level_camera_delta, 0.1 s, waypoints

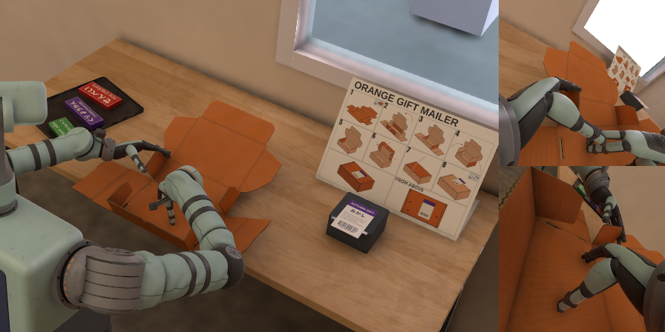R -136 1311 1341, -1 100 4, -38 -4 93, 81, tips 13 -11 103, 18 88 105, 4 89 106. L -176 1243 1447, 81 20 -55, -54 -13 -83, 81, tips 13 10 103, 18 -91 103, 4 -94 104. Base. Camera 1323, 4 65 76, 100 -6 0

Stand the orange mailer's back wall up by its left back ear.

R500510499498500498499t500501500i500501500m499500500 L485486477493499493499t500500500i498504502m499507502 B500500500
